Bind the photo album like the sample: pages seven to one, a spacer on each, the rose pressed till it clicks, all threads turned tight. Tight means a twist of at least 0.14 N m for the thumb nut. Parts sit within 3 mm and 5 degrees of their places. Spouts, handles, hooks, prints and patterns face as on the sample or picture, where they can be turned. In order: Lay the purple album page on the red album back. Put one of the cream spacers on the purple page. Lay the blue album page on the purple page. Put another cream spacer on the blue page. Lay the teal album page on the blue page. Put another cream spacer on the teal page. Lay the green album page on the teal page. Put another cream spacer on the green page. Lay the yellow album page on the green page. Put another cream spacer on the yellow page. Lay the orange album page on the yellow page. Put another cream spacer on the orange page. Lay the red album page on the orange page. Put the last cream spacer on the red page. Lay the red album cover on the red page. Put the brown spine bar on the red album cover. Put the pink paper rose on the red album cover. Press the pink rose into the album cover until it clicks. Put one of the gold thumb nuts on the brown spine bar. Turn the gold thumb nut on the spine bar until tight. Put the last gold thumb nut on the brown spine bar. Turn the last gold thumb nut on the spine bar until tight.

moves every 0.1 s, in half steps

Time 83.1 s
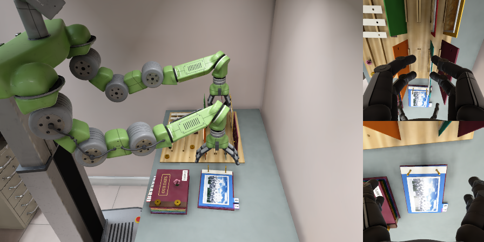C535 R529701457500600500599500486126t518412637i518588638m482588638r482412638e456644430 L538678524500600500600500491027t518521647i518478646m482478646r482521646e461621515

hold
L505500498t500495500i500504500m500505500r500495500
Re504496501 L512504496e520504499
Re504494501 L517514495t500495500i500504500r500495500e523514500
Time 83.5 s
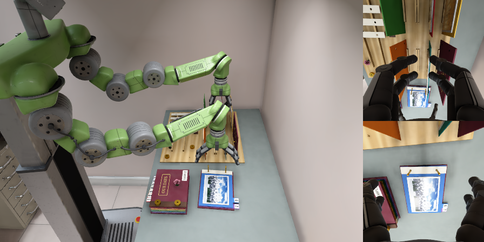C535 R528701457500600500599500486126t518412637i518588638m482588638r482412638e456644430 L541679523500600500600500491020t518517647i518481646m482482646r482518647e463621515

L518522498t500497500i500504500m500504500r500497500
L518530498t500496498i500505498m500505498r500495498
L511536498501498498500t500499500i500501500m500502500r500499500
L503538497t500497499i500503499m500503499r500496499
